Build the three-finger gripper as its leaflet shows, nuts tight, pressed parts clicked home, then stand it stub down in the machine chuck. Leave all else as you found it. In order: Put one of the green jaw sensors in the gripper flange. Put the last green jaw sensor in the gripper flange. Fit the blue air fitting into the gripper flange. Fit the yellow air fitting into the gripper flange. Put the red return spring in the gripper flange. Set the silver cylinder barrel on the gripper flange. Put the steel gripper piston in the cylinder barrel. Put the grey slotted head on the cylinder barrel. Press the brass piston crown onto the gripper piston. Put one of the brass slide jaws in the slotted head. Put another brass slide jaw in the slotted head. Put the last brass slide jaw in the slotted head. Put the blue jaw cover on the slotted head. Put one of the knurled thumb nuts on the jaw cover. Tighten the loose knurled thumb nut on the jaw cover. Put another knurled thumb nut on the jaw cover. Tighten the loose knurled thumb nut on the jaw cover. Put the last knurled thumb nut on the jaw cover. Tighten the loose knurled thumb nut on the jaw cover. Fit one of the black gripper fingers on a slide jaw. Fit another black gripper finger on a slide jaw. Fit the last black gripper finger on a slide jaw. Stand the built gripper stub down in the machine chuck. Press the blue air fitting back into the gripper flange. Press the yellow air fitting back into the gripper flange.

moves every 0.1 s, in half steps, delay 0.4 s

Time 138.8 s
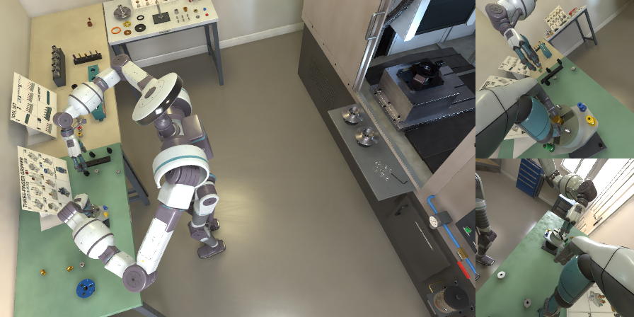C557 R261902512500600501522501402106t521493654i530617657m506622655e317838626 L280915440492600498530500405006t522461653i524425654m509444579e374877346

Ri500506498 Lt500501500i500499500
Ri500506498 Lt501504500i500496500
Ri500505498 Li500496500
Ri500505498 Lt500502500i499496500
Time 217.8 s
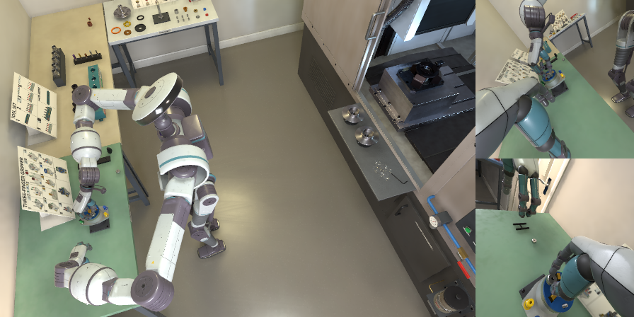C557 R285910435500600500433500426006t514539653i530575655m509556588e279836567 L303902369500600500535500406108t522506653i530378655m506378655e410809317

Rt498496500i503503500
Rt492500500i509500500
Rt486505500i514495500
Rt485509500i514492500
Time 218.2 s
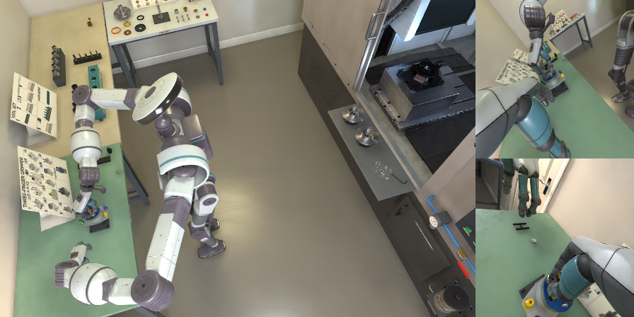C557 R286910435500600500433500426011t520536653i523577655m509556588e280836567 L303902369500600500535500406108t521506653i530378655m506378655e410809317

Rt490510500i508492500
Rt499509500i501492499
Rt506510499i496491498
Rt508509499i494491498
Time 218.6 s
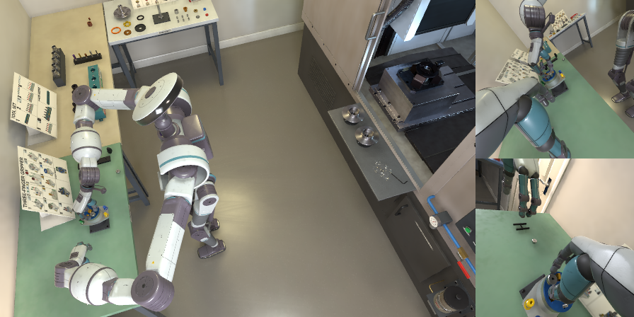C557 R286910435501600500433500426013t513534654i533579655m509556588e279836567 L303902369500600500535500406108t522506653i530378655m506378655e410809317

Rt507504500i495494499
Rt507503500
Rt508502500i495495498
Rt509502499i494496497
